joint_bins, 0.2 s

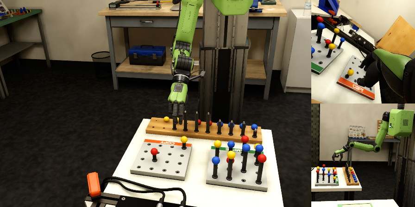R joints 8 13 95 -59 18, 563 -268 136, 15 -4 -99, 95 -25 16, 33, tips 15 23 124, 24 70 125, 6 71 126, -10 40 66. Torso joints 794. Camera 1575 -295 742, -88 -6 -47, -4 100 -5

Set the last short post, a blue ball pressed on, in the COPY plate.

109 119 158 120 115 88 128 128 128 128 128 128 128 128 128 128 128 128 128
